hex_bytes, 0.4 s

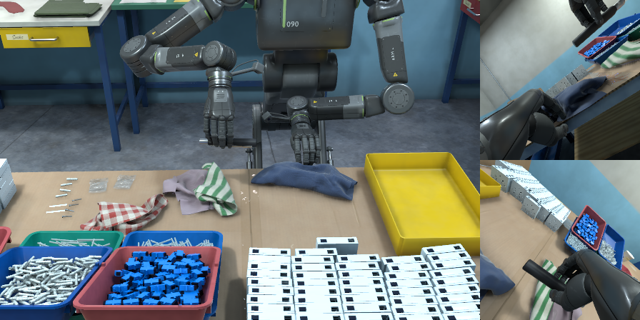R -41 666 1150, 1 100 -8, 1 -8 -100, 19, tips 16 26 125, 22 60 125, 4 60 126, -12 59 122, -28 57 109. L 166 804 1241, 1 74 -67, -3 67 74, 15, tips 16 -37 124, 21 -59 125, 4 -74 125, -12 -62 122, -28 -64 109. Base. Camera 808, -1 53 85, 100 1 0

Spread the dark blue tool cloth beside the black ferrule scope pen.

800800800800800800F60800800800800800800800800800800800800800800800800800800800800800EC58037CD7F280181280580082B802800800800800800800800800800
